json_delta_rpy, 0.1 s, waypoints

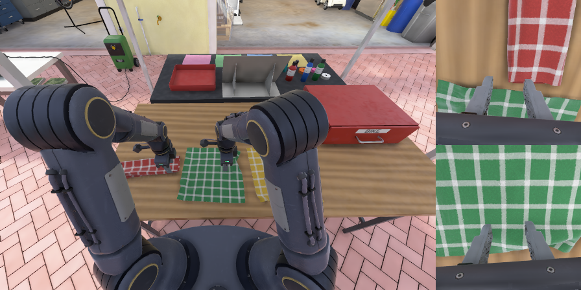R 432 -32 71, 0 0 -100, 100 4 0, 43. L 422 215 71, 0 0 -100, 100 3 0, 40. Base. Head 0 52. Camera 49 1 693, 62 0 -78, 0 -100 0

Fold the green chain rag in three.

{"right": {"position": {"x": -27.7, "y": -31.2, "z": -9.6}, "rotation": {"roll": 0.0, "pitch": 0.0, "yaw": -2.5}}, "left": {"position": {"x": -16.8, "y": -32.0, "z": -9.6}, "rotation": {"roll": 0.0, "pitch": 0.0, "yaw": -2.2}}, "base": {"forward": 0.1, "left": 0.4, "turn_left": 0.0}, "head": {"pan": 0.3, "tilt": -0.1}}
